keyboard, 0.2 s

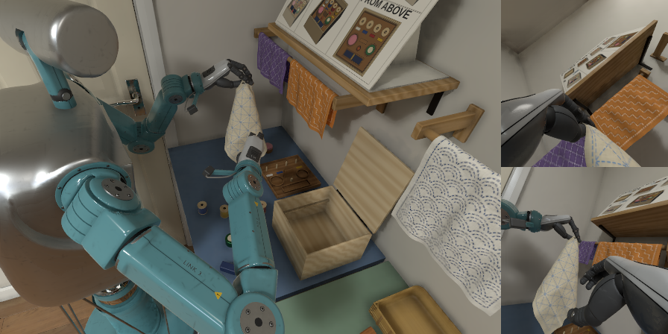R -6 535 667, -16 67 72, 47 -59 65, 49, tips 15 15 125, 22 79 126, 4 79 125. L 0 405 836, 89 42 19, -41 91 -9, 0, tips 13 -46 123, 22 -50 126, 4 -50 126. Base. Camera 807, 1 67 75, 100 -2 0

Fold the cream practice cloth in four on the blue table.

-
